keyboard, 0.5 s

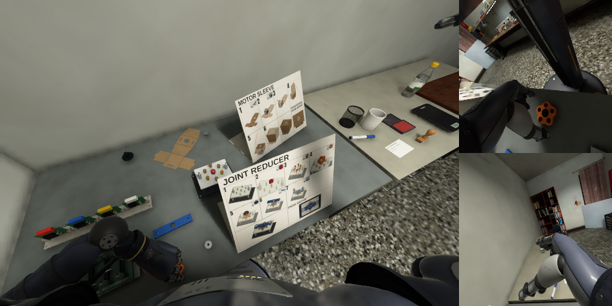R 441 69 372, -1 40 92, 94 -31 14, 96, tips 15 -12 123, 21 106 124, 4 106 125, -13 107 122, -28 104 102. L -180 597 31, 1 100 0, -91 1 41, 54, tips 15 1 125, 15 -93 127, 6 -44 74, -10 -40 66, -21 -39 60. Base. Camera 654, 0 79 62, 100 0 0

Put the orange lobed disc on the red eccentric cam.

L> f13 x2 thumb 0 -4 1 ring 0 0 -1 little 0 0 -1
